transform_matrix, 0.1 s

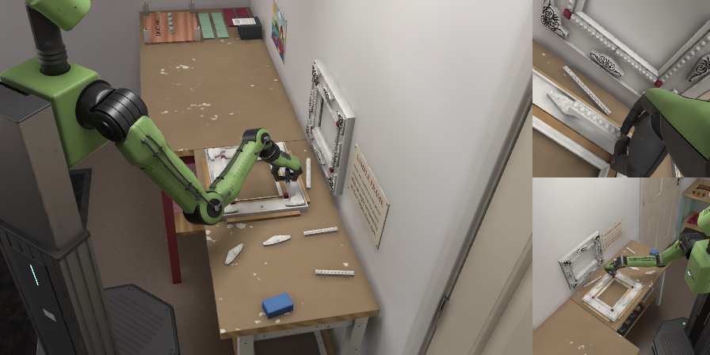R 518 -434 69, 1 -3 -100, 67 -74 3, 3, tips 18 34 106, 18 59 108, 7 45 63, -10 42 56. Base. Camera -659 -995 1171, 67 37 -64, 50 -86 3
matrix: 0.743 0.669 0.014 0.518 0.669 -0.743 -0.029 -0.434 -0.009 0.031 -0.999 0.069; gripper: 0.003; thumb: 0.018 0.034 0.106; index: 0.018 0.059 0.108; middle: 0.007 0.045 0.063; ring: -0.010 0.042 0.056
base: 0.000 0.000 0.000

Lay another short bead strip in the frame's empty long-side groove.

matrix: 0.737 0.676 0.015 0.519 0.676 -0.736 -0.030 -0.432 -0.009 0.033 -0.999 0.068; gripper: 0.000; thumb: 0.018 0.039 0.104; index: 0.019 0.053 0.105
